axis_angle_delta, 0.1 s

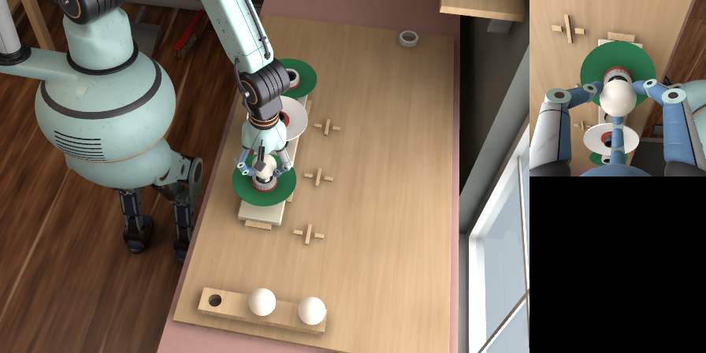R -238 -438 144, 0 0 -100, 37 93 0, 48, tips 0 -31 146, 28 16 146, -28 16 145. Base. Camera -1000 -625 1187, 57 14 -81, 23 -97 -1

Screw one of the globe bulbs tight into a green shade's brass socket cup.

position: 0.0 0.1 0.0; rotation: -0.97 -0.11 0.19 0.3; gripper: 4.8; thumb: 0.0 -0.2 0.0; index: 0.2 0.1 0.0; middle: -0.2 0.0 0.0
base: 0.0 0.0 0.0
